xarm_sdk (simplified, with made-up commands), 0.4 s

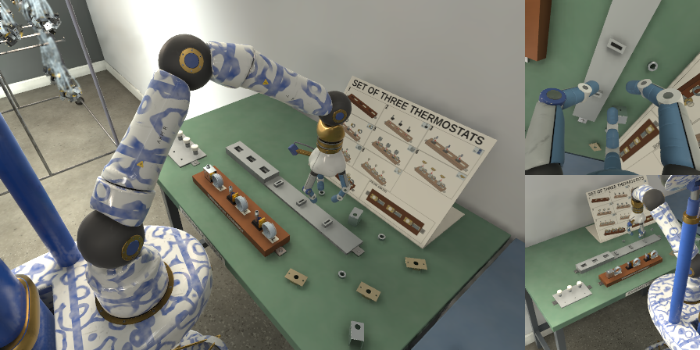R 560 35 925, -1 -1 -100, 99 10 -1, 44, tips 0 -30 147, 26 15 147, -26 15 146. Base. Camera 124 -490 1559, 34 68 -65, 89 -46 -2
arm.set_servo_cartesian([559.5, 35.1, 925.2, -179.4, 0.8, 95.7])
arm.set_gripper_position(262)
arm.move_thumb(0.0, -29.7, 146.5)
arm.move_index(25.9, 14.7, 146.5)
arm.move_middle(-26.1, 15.2, 146.5)
base.move(0.0, 0.0, 0.0)

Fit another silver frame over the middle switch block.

arm.set_servo_cartesian([614.2, -31.2, 913.5, -180.0, 0.2, 117.5])
arm.set_gripper_position(263)
arm.move_thumb(0.0, -29.8, 146.5)
arm.move_index(26.0, 14.7, 146.5)
arm.move_middle(-26.3, 15.2, 146.4)
base.move(0.0, -0.1, 0.0)
